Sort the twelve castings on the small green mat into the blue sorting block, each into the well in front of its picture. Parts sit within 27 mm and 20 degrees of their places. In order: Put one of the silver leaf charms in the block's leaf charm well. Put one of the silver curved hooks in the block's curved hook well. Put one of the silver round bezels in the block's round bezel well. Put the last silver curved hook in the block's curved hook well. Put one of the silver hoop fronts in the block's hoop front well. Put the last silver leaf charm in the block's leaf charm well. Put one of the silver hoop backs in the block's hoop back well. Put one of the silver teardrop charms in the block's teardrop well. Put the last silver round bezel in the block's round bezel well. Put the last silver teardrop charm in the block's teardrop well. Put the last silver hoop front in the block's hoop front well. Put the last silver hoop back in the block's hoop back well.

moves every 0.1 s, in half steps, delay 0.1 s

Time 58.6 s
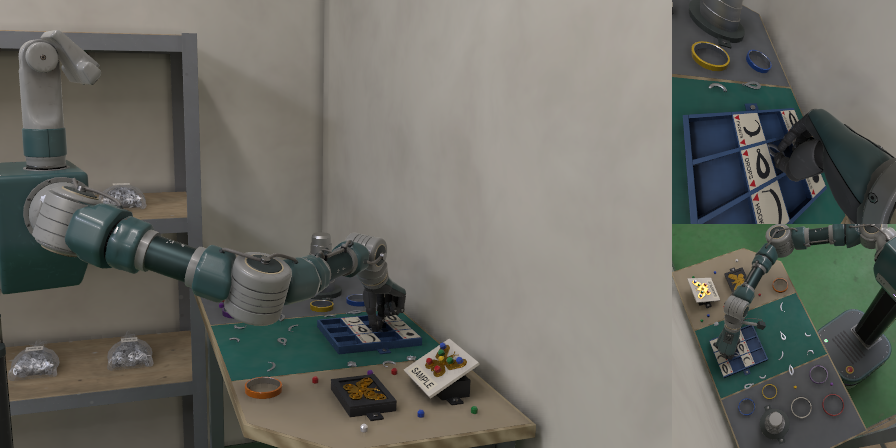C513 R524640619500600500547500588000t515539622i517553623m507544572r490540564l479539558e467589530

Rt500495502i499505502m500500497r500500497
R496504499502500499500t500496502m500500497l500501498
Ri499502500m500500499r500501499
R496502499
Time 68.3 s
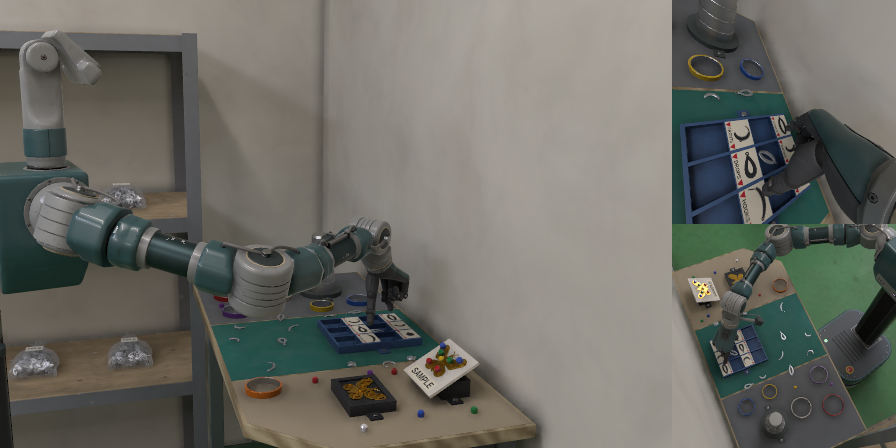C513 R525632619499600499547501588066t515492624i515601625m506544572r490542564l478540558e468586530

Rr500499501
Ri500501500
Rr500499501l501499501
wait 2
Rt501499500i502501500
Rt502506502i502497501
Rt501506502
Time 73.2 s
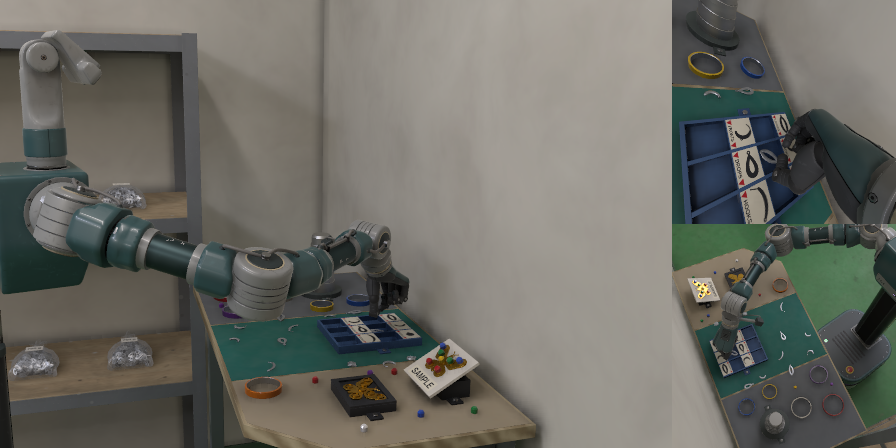C513 R525634619500600500547500588003t517531606i519556606m506543573r490540565l479539558e468587530

Rt499513503i501501503
Rt501513502i501503504
Rt501513502i500503504
Rt502513500i500502503
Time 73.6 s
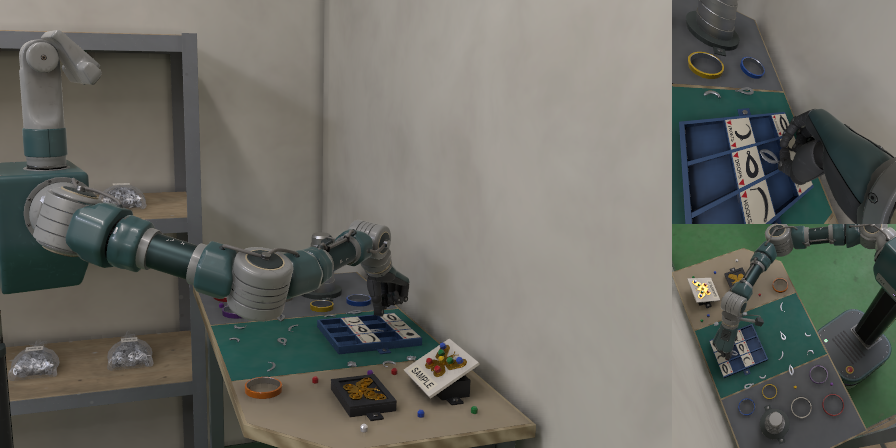C513 R525634619500600500547500588000t514546612i521557611m506543575r490540566l479539560e468587530

Rt502509500i500502503
Rt501505501i500501503
Rt501503501i500501503
Ri500501503
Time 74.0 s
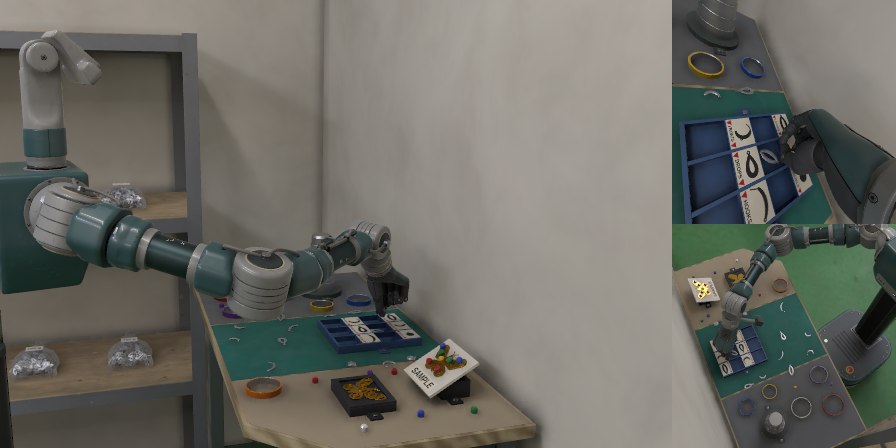C513 R525634619500600500547500588000t514553616i521563617m506543575r490540566l479539560e468587530

Rt501501500i500502502
Rt500501501i499503503
Rt498491505i500503503
Rt496481506i500503502
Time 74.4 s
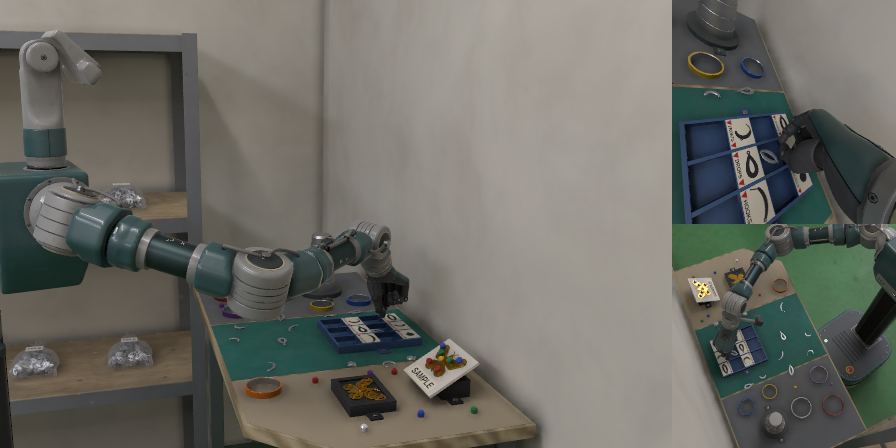C513 R525634619500600500547500588000t514554618i521567621m506543575r490540566l479539560e468587530

Ri500504502
Ri500504502
Ri500504502
Ri500504502
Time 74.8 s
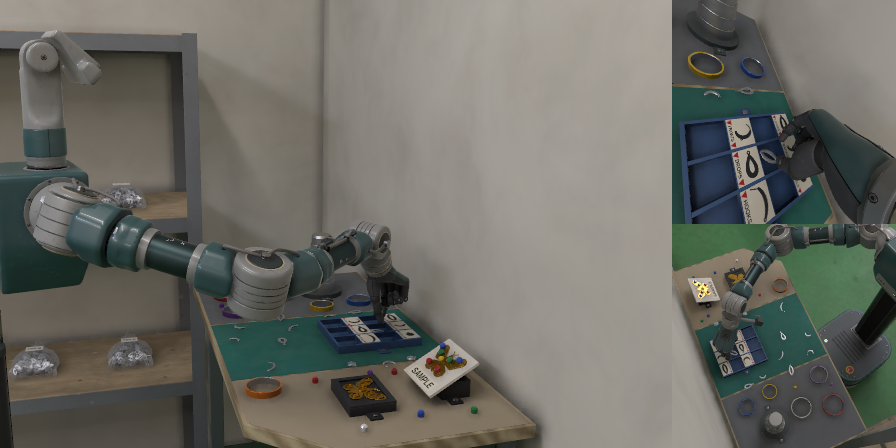C513 R525634619500600500547500588007t510535623i521572624m506543575r490540566l479539560e468587530

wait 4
Rt513482501
Rt512471502
Rt512468500
Rt508479499
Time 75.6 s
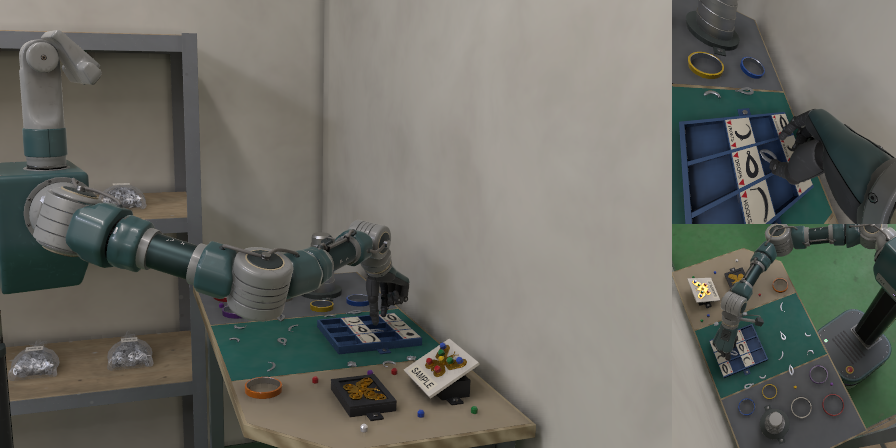C513 R525634619500600500547500588025t520520625i521575626m506543575r490540566l479539560e468587530

hold
hold
hold
hold
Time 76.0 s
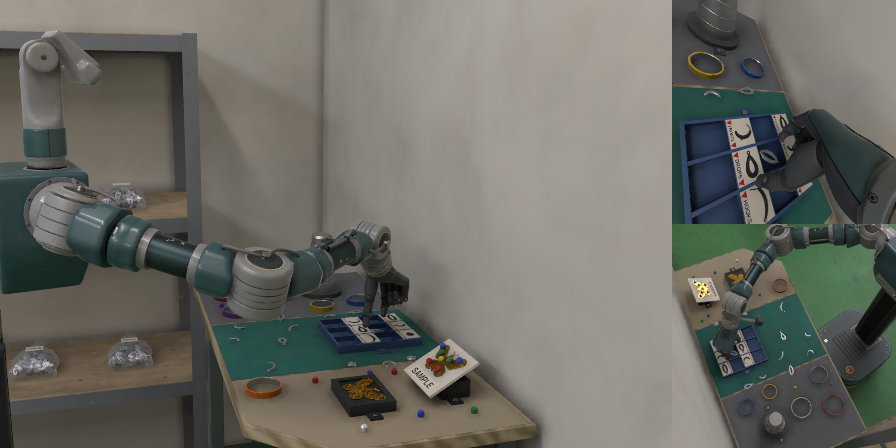C513 R525634619500600500547500588046t528499624i521575626m506543575r490540566l479539560e468587530

hold
R495500495493500504500
R494500490486500507500
R496500491481500509500
R498502493478500511500
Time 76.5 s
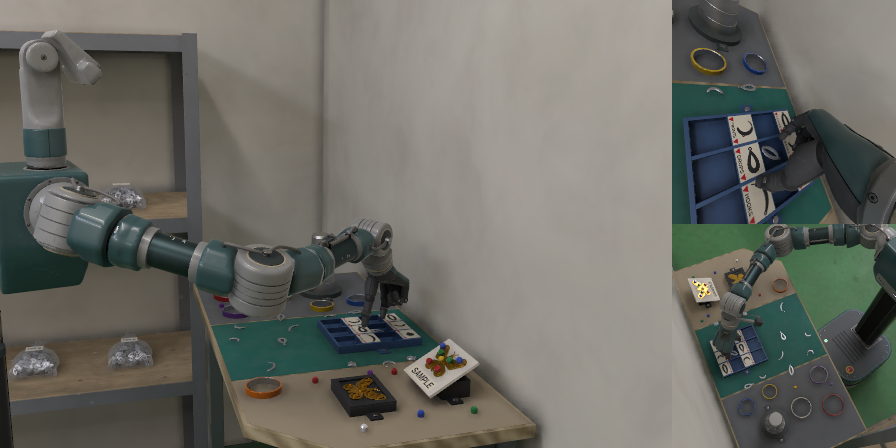C513 R525634617497600494547507588046t528499624i521575626m506543575r490540566l479539560e468586531

R497506497478500511500
R496512499481500509500
R498512499488500505500
R496514499493500502500
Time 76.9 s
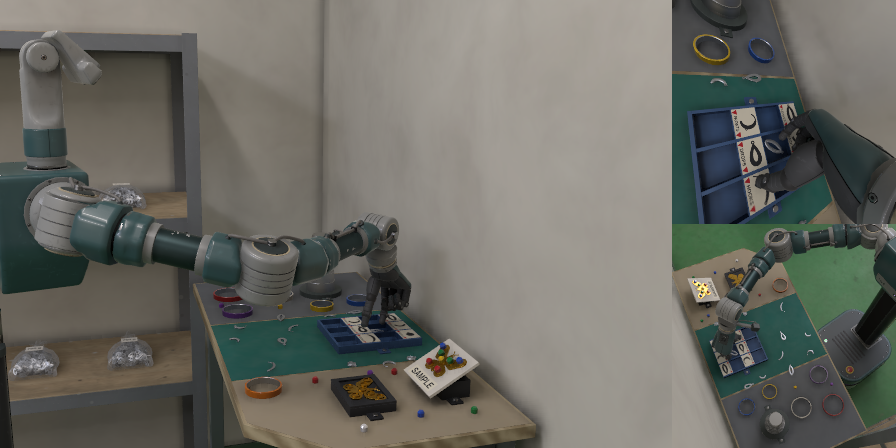C513 R525635616490598481546521586046t528499624i521575626m506543575r490540566l479539560e470584539

R496514499498500501500
R496512499498500501500
R496506499493500504500
R494502498486500507500
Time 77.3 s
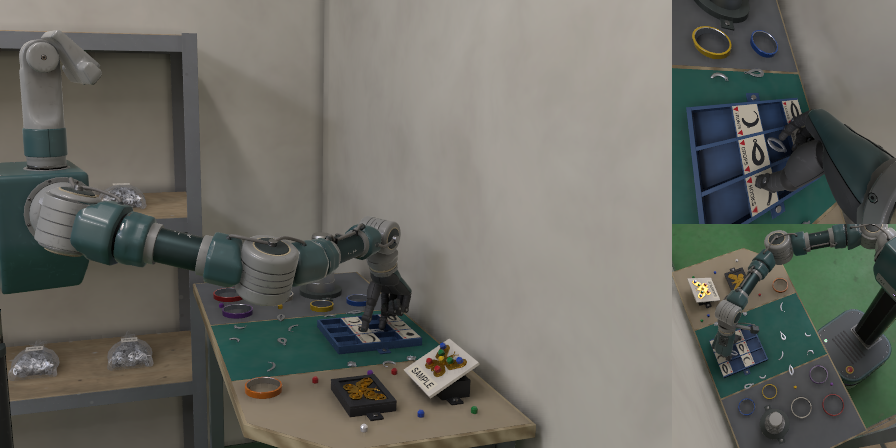C513 R525638616488597478546525585046t528499624i521575626m506543575r490540566l479539560e470585541

R495502497483500508500
R495502495481500509500
R494502492483500510500i500501500
R493502494485500508500i500502500
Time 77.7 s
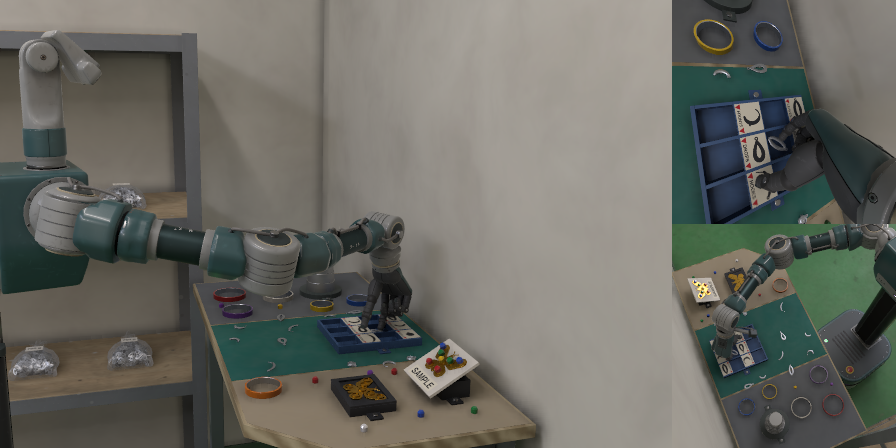C513 R524637615483594469544535582045t528499624i521574625m506543575r490540566l479539560e470582547

R494504492491500504500i501503500
R492504492i501504501
Ri501505501
hold
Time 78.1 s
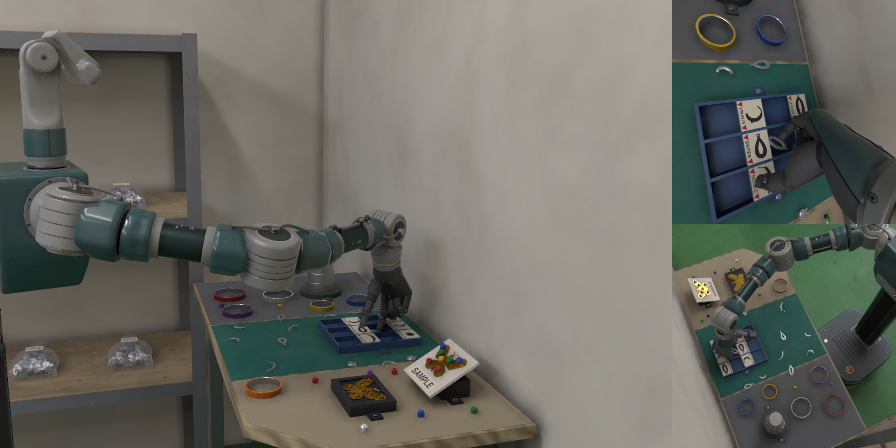C513 R524637614480591464543541580046t528499624i521576625m506543575r490540566l479539560e470581550

Ri500503501
Ri499502501
Ri498501501
R497508497495498503500i498501500
R497506495493498502500i499500500
R497504495i500501499
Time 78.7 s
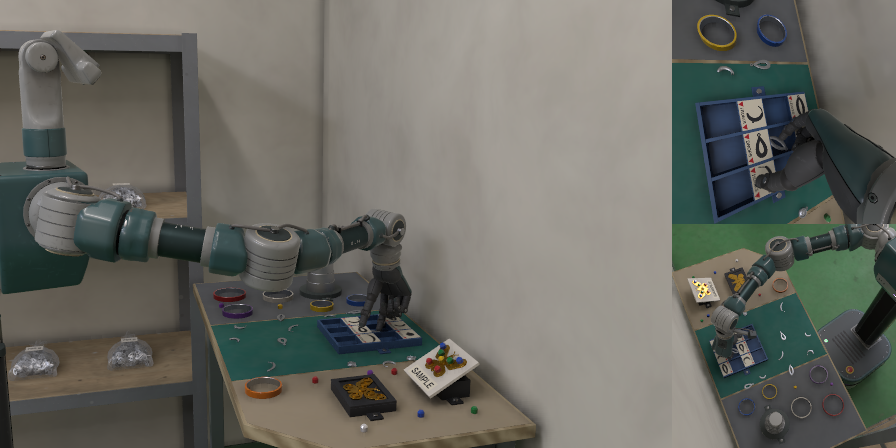C513 R523637614480591463543542580046t528499624i520575626m506543575r490540566l479539560e470581550

R497502495i501502499
R497498495i502503499
R497496497i503503500
R496494499i502503501
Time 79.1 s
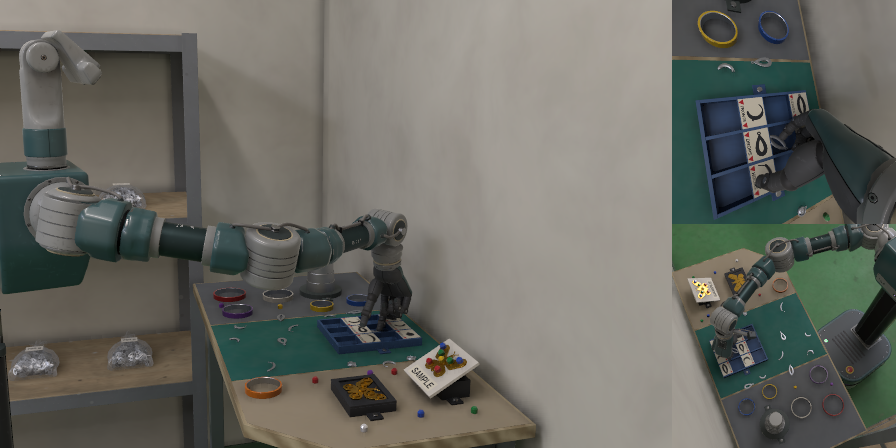C513 R524637613479590461542544579046t528499624i521576624m506543575r490540566l479539560e470581551

R496492501i501499502
R498492501i499497502
R498492499i498497500
hold
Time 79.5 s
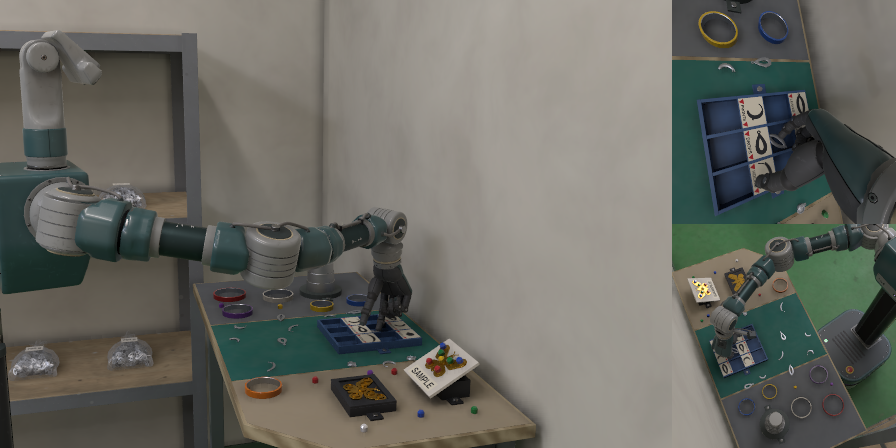C513 R524636613479590461542544579046t528499624i523576626m506543575r490540566l479539560e470580551

hold
hold
R498484501505512491500
R499474504509526482500
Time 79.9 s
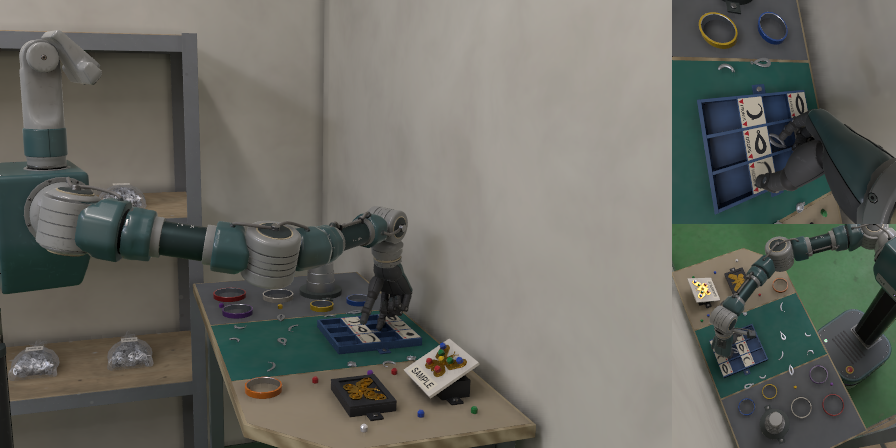C513 R524636613479590461542544579045t528499624i521575626m506543575r490540566l479539560e470580551

R501474502518536472500
R501484504525542467500e496506429
R501490504532544467500e492512428
R502492507535544470500e490514437
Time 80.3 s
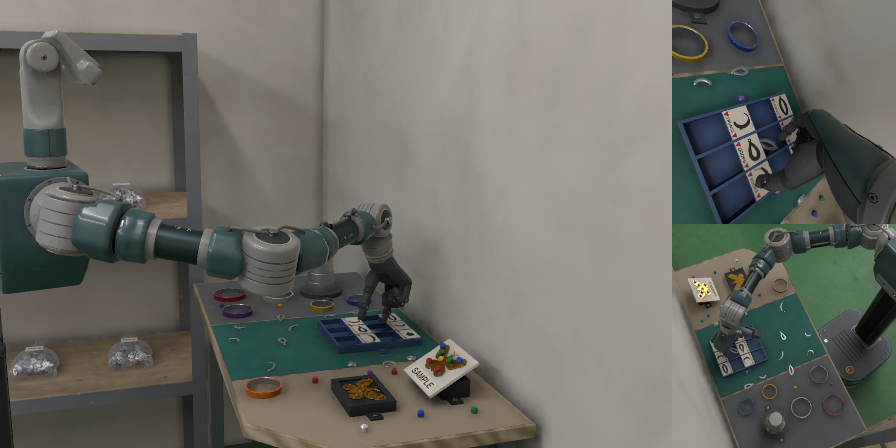C513 R525632614486595472562530573045t528499624i521575626m506543575r490540566l479539560e471581539

R506496510534544474500
R505500512528542481500
R504500509518528488500
hold
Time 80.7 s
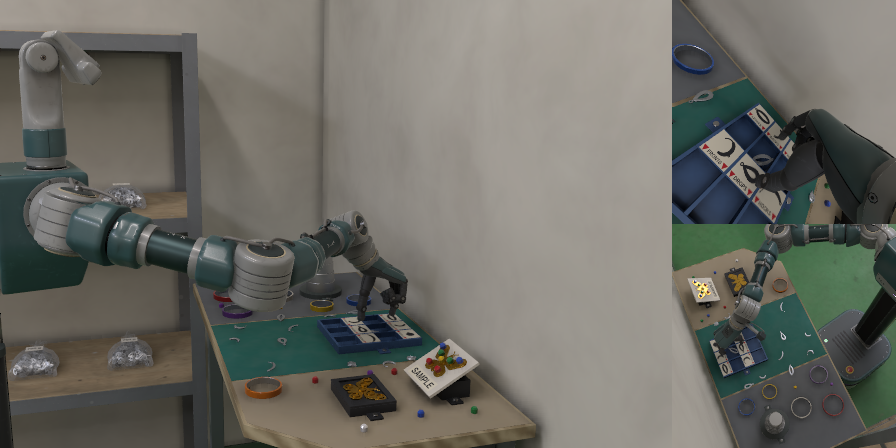C513 R527631616503600499587498550045t528499624i521575626m506543575r490540566l479539560e469584529

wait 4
R498500499
hold
hold
hold
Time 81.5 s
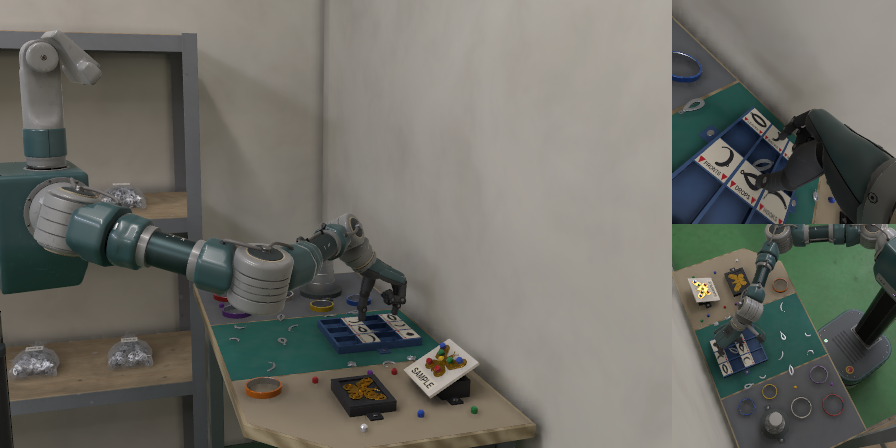C513 R527631617505600502589495546045t528499624i521575626m506543575r490540566l479539560e468585529

Rt505503500i500504500m500500501
Rt525520498i501523498m499499515r500499505l500500501
Rt545549484i503542491m497529545r498507532l499500516
Rt540574466i505555478m497582543r494547553l492521540
Rt505582454i504541477m499601512r491592533l483565535
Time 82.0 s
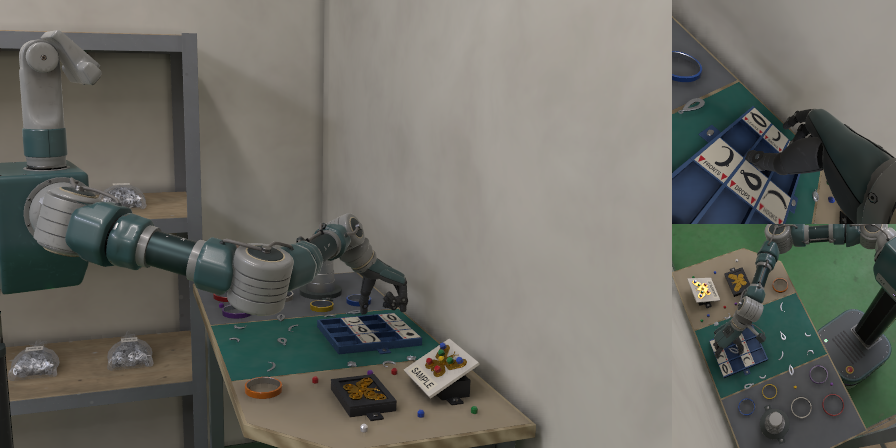C513 R527631617505600502589495546038t556519621i522598624m505545596r491539577l478538564e468585529

Rt481559464i502520485m501574485r492590501l481579508
Rt478530483i501508493r499552482l487559485
Rt491506498i499500501m500507495l497523486
Rt497493507i494478517m499479513r502497502l500504496
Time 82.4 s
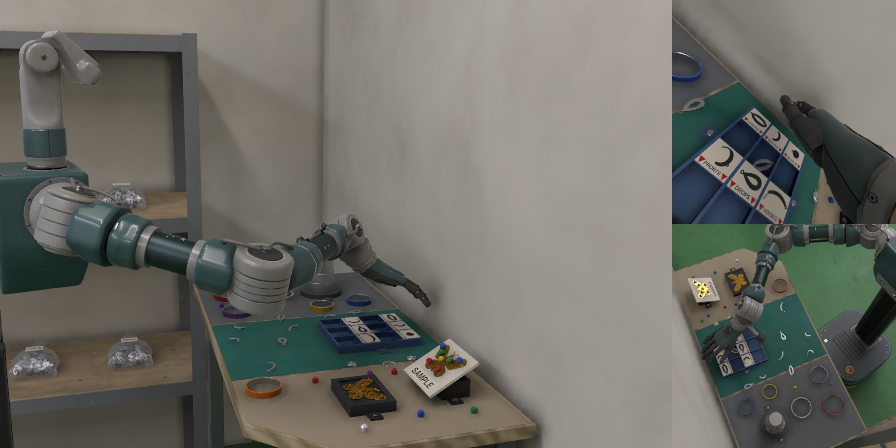C513 R527631617505600502589495546027t560601575i526639601m504646609r481636607l460616592e468585529

Rt494479512i490445527m499431515r503451516l502480512
Rt485466511i493423520m501404481r506411494l511438511
Rt473457501i498433505m503426453r506418461l517424482
Rt472463493i501460496m502468455r504456447l514445462
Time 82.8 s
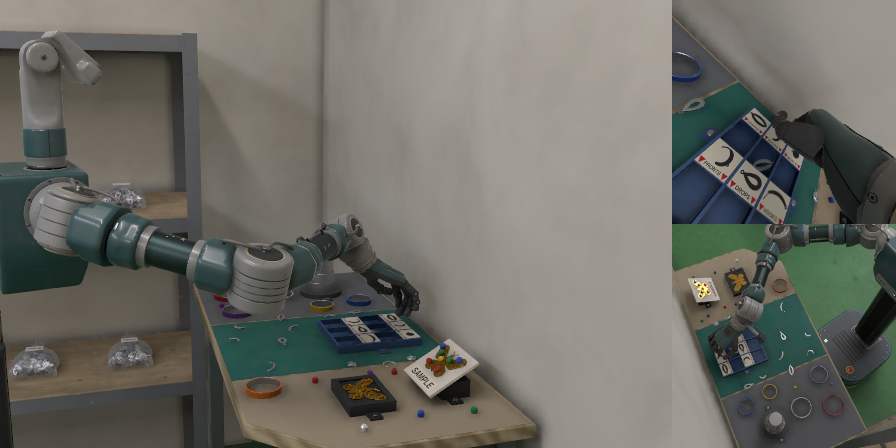C513 R527631617505600502589495546000t550583587i517588628m504576620r486584619l464593602e468585529

Rt482477495i501486497l510481466
Rt492491497i500497499m500499494
Rt498498499m500500498l501499494
R496504499502506492500t498498499l500500495
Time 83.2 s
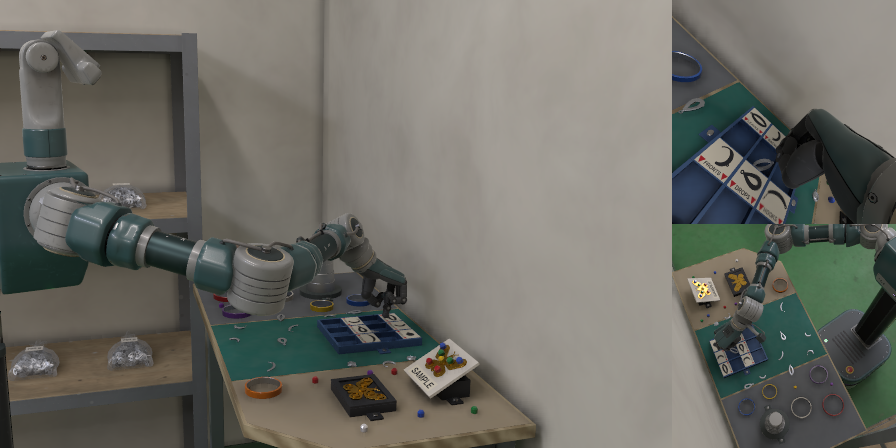C513 R527631617505600502589495546000t524547582i517549625m506544575r490540567l478539564e468585529

R497516497510514480500t497497498i500498499
R495526495515518469500i500497499
R495528497516520465500
R494526498513518468500
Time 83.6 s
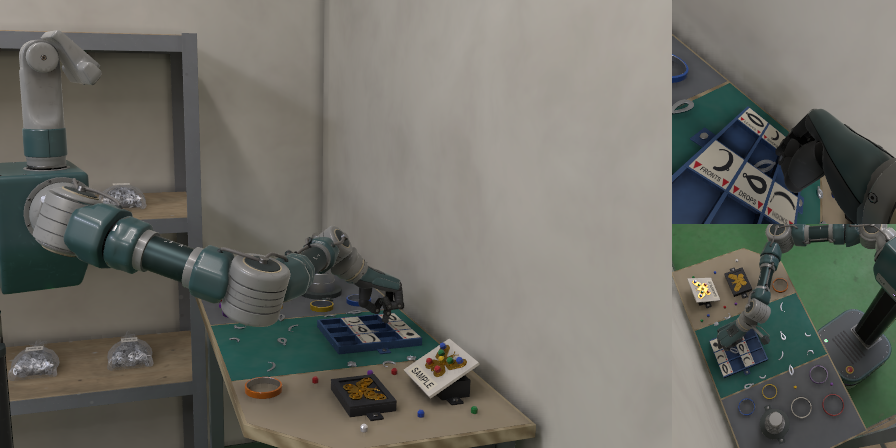C513 R528635616520598507591478536000t521544580i517547624m506544575r490540566l478539559e467588526

R496524501509514475500
R496518501504508485500
R496514501
R494508498
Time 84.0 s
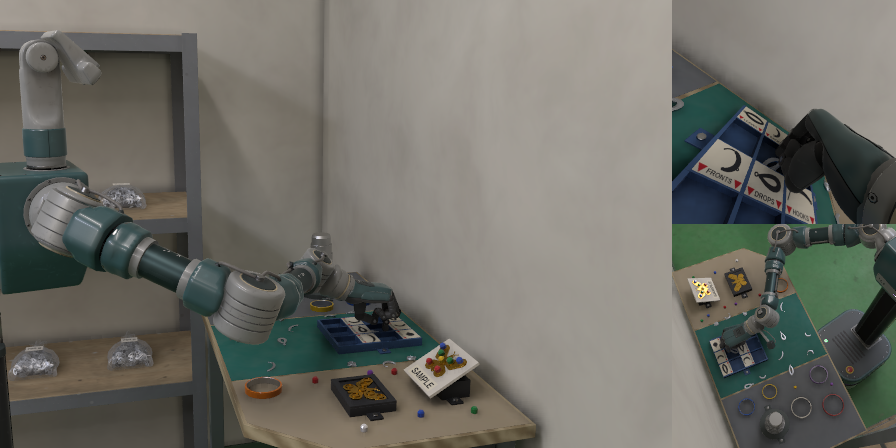C513 R528639616535593510589463527000t521544580i518546624m506544575r490540566l478539559e464595525

R490504497500500500500
R488500497
R488498497
R488498497
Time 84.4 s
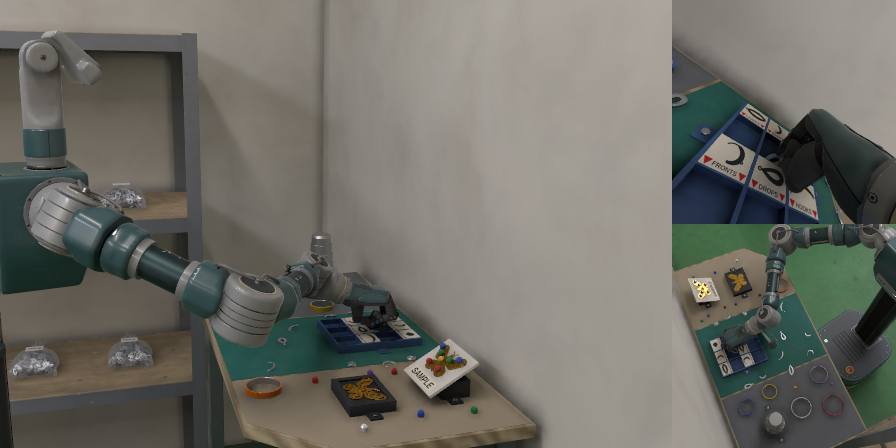C513 R526640616536593510589463527000t521544580i517546624m506544575r490540566l478539559e464596524

R488498497i500500501
R488500497
R488500497
R492500500i500499500
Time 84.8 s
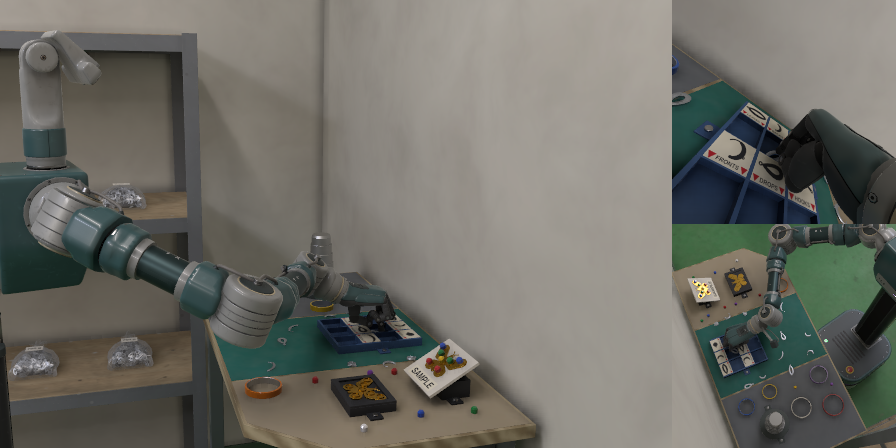C513 R525640615536593510589463527000t521544580i517549625m506544575r490540566l478539559e463596523

R499500504
R504500509
R503500513
R500500516
